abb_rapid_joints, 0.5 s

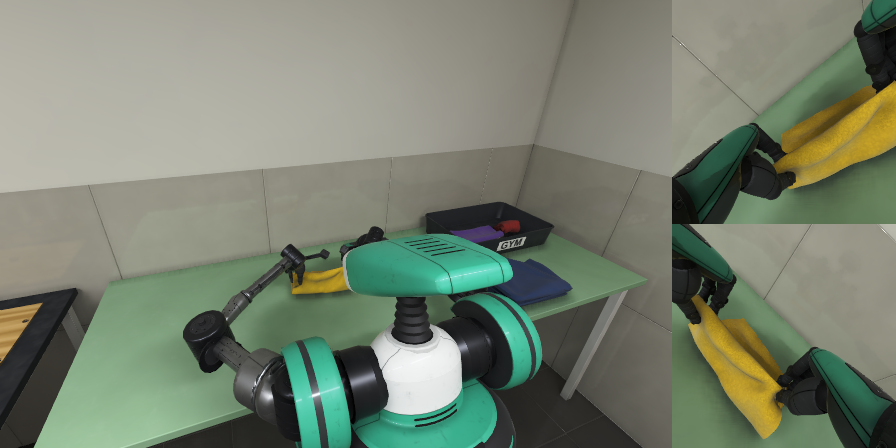R joints 80 34 -54 98 43 -79 39, 647 -93 92, 10 2 -99, 97 20 11, 0, tips 13 44 124, 23 55 127, 4 44 122, -12 47 121, -27 49 109. L joints 94 38 -76 94 51 -67 53, 664 91 72, 11 -7 -99, -99 11 -11, 1, tips 15 -34 125, 22 -50 126, 9 -51 127, -12 -47 122, -28 -88 110. Torso joints 144. Base. Camera -271 288 774, 84 -30 -45, -34 -94 1
T_ROB_R: MoveAbsJ [80.2,33.5,-54.1,97.6,43.1,-79.4,39.1], vmax, fine, tool0;
T_ROB_R: g_MoveTo 0.0;
T_ROB_R: Set_thumb [13.4,43.7,124.0];
T_ROB_R: Set_index [22.6,54.6,126.9];
T_ROB_R: Set_middle [3.6,43.6,122.5];
T_ROB_R: Set_ring [-12.1,46.9,121.5];
T_ROB_R: Set_little [-27.4,48.7,108.9];
T_ROB_L: MoveAbsJ [94.4,38.2,-75.7,94.2,50.9,-66.9,53.1], vmax, fine, tool0;
T_ROB_L: g_MoveTo 1.0;
T_ROB_L: Set_thumb [15.2,-34.3,124.8];
T_ROB_L: Set_index [21.6,-49.7,125.5];
T_ROB_L: Set_middle [8.7,-50.8,126.5];
T_ROB_L: Set_ring [-12.3,-46.7,122.0];
T_ROB_L: Set_little [-28.0,-88.1,109.6];
Set_torso [143.7];
Set_base [0.0,0.0,0.0];

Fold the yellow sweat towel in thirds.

T_ROB_R: MoveAbsJ [75.3,36.9,-55.1,105.6,42.5,-82.5,44.0], vmax, fine, tool0;
T_ROB_R: Set_thumb [20.3,79.2,103.9];
T_ROB_R: Set_index [18.3,28.7,115.3];
T_ROB_R: Set_middle [4.7,39.5,120.2];
T_ROB_L: MoveAbsJ [93.5,40.5,-78.1,99.5,52.0,-69.2,55.7], vmax, fine, tool0;
T_ROB_L: g_MoveTo 0.0;
T_ROB_L: Set_thumb [19.3,-71.8,105.2];
T_ROB_L: Set_index [18.2,-28.2,114.6];
T_ROB_L: Set_middle [4.7,-37.9,119.3];
T_ROB_L: Set_little [-27.9,-89.0,109.7];
